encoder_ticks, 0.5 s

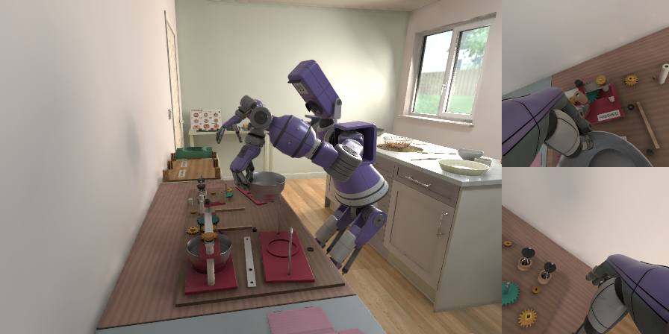R joints 119 55 -64 110 71 -93 50, 533 -217 273, 0 0 -100, 100 0 0, 96, tips 15 -12 123, 21 106 124, 4 106 125, -13 107 122. L joints 112 61 -56 84 72 -103 36, 533 385 236, -29 -11 -95, -90 -31 31, 0, tips 14 -40 124, 23 -49 125, 6 -52 124, -10 -43 56. Torso joints 417. Base. Camera 668 1226 542, -16 -95 -28, -99 17 0
3406,2679,1319,3301,2856,994,2613,96,15,-12,123,21,106,124,4,106,125,-13,107,122,3319,2738,1412,3007,2863,871,2461,0,14,-40,124,23,-49,125,6,-52,124,-10,-43,56,417,0,0,2048

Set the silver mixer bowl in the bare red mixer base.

3408,2679,1320,3300,2857,993,2612,96,15,-12,123,21,106,124,4,106,125,-13,107,122,3252,2872,1419,3012,2922,945,2318,0,22,-79,100,18,-30,115,5,-34,114,-10,-43,56,416,0,0,2048
